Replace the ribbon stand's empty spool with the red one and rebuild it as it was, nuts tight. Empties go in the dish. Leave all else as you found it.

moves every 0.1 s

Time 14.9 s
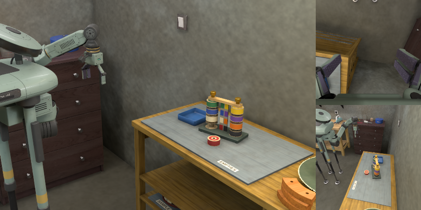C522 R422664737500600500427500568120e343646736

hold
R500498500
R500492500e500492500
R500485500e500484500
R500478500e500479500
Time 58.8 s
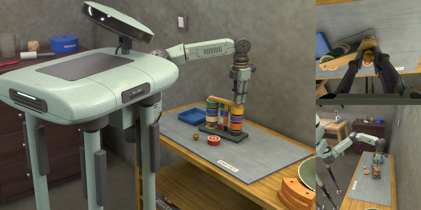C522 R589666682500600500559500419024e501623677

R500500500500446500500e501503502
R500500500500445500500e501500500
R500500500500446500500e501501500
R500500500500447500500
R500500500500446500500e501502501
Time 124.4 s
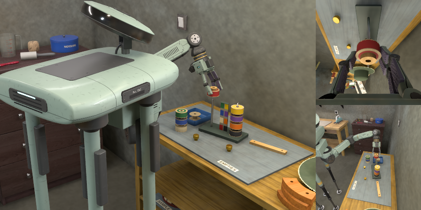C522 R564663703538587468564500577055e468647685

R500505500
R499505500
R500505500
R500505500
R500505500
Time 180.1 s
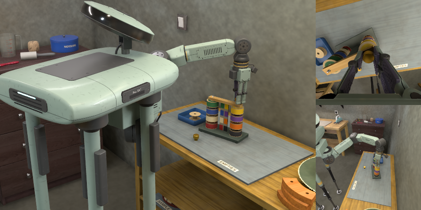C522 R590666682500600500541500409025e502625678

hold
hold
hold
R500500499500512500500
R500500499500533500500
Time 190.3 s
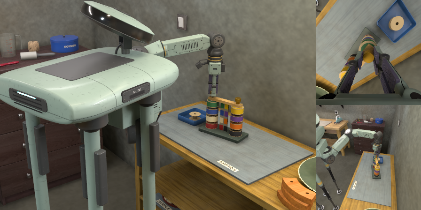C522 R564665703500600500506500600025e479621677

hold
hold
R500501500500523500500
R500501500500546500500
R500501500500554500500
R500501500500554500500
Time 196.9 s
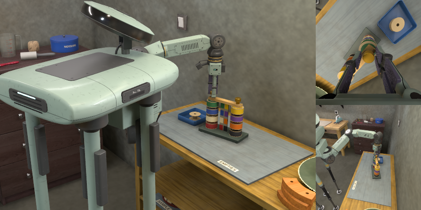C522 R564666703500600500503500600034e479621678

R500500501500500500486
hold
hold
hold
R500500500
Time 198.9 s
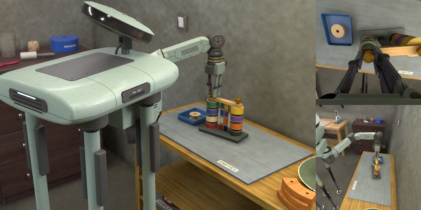C522 R564666703500600500572500430025e481633683

R500500500500554500500
R500500500500555500500e501502501
R500500499500555500500e499497499
R500500499500555500500
R500500500500554500500e501503501
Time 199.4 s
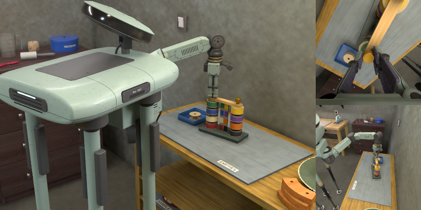C522 R564666703500600500465500406024e481633683

R500500500500554500500e499496498
R500500500500555500500
R500500500500555500500e500503501
R500500500500555500500e498497499
R500500500500554500500
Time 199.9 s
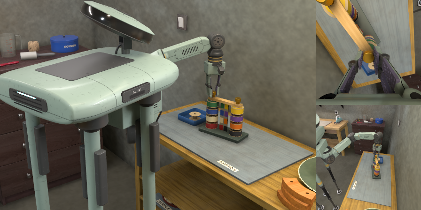C522 R564666703500600500404500472024e481632683

R500500500500555500500e500504501
R500500500500555500500e497497498
R500500500500554500500
R500500500500554500500
R500500500500551500510
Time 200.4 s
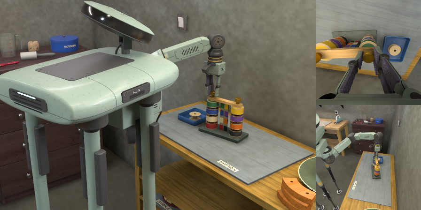C522 R564666703500600500434500575024e481634683

R500500500500532500500
R500500500500511500500
hold
R500500500500496500500
R500500500500477500500
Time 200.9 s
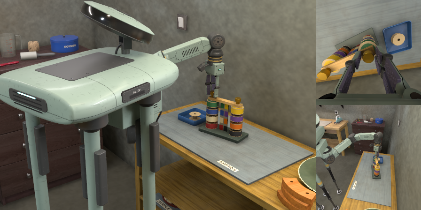C522 R564666703500600500456500590035e482636684

R500500500500456500500
R500500500500447500500
R500500500500446500500
R500500500500445499500
R499500500500445499500e495485494
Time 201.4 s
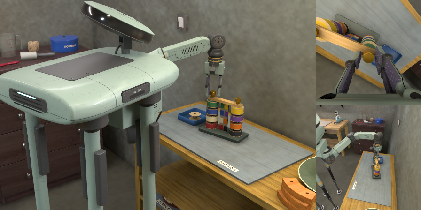C522 R564666703500600500401500517035e480631682

R499500500500446500500
R500499500500445500500
R501500500500445500500
R500500500500445500500e499494497
R500500500500445500500e499499499
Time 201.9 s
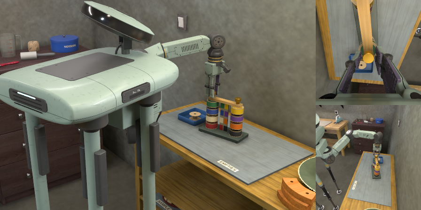C522 R564666703500600500436500423035e479624679

R500500500500446500500e499498499
R500500500500446500500e498501500
R500500500500445500500
R500500500500446500500e500502501
R500499500500445500500
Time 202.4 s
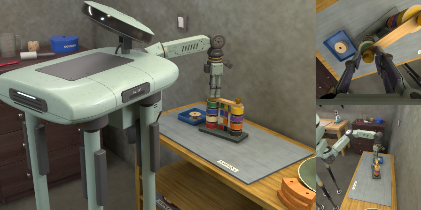C522 R564666703500600500533500406035e479624679

R500501500500446500500e499501500
R500500500500446500500e499503501
R500500500500445500500e499500500
R500500500500445500500e500501501
R500500500500446500500
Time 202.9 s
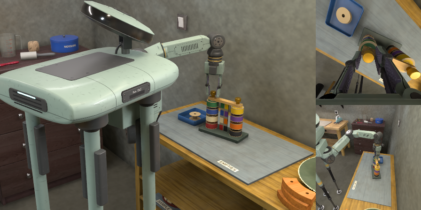C522 R564666703500600500596500471035e479624679

R500500500500446500500e500501500
R500500500500446500500e500501500
R500500500500446500500e500501500
R500500501500445500500e500500500
R500500500500446500500
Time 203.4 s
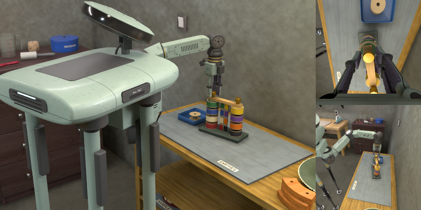C522 R564666703500600500574500567035e479624679

R500500500500445500500
R500499500500449500500e500488494
R500500500500469500500
R500501500500489500500
hold
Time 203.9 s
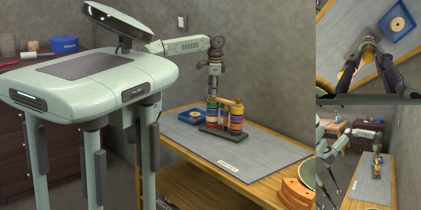C522 R564666703500600500503500600035e479619677

hold
R500499500500500500481
hold
R500500500
hold
hold
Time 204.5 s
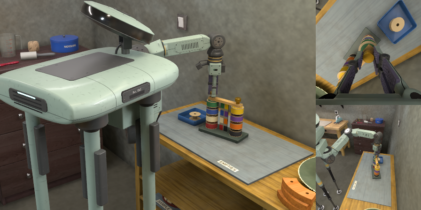C522 R564666703500600500503500600025e479619676

hold
hold
hold
R500500500500504500500
R500500500500523500500
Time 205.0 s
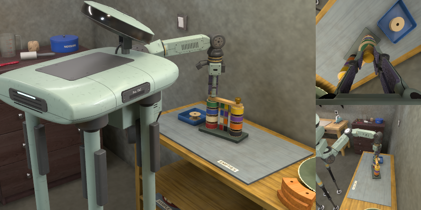C522 R564666703500600500504500600024e479619677

R500500500500544500500
R500500500500553500500
R500500500500554500500
R500500500500554500500
R500500500500554500500
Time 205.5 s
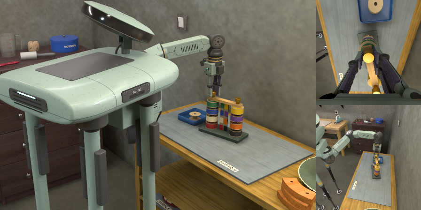C522 R564666703500600500584500554024e479626680

R500500500500554500500
R500500500500554500500
R500500500500553500500e504515506
R500500500500554500500
R500500500500555500500e501503501
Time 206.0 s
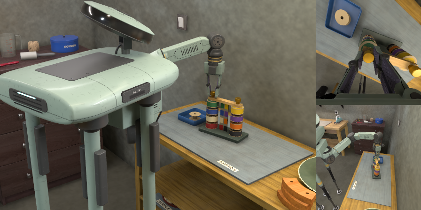C522 R564666703500600500594500465024e481633683

R500500500500554500500e500497499
R500500500500555500500
R500500500500554500500e500500500
R500500500501554500500e499497499
R500500500501555500500
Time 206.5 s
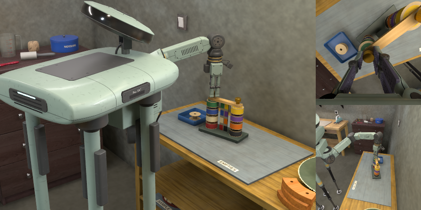C522 R564666703500600500508500400024e481633683

R500500500500555500500e500500500
R500500499500555500500e498496498
R500500499500554500500
R500500499500554500500e499500500
R500500499500554500500e498497499
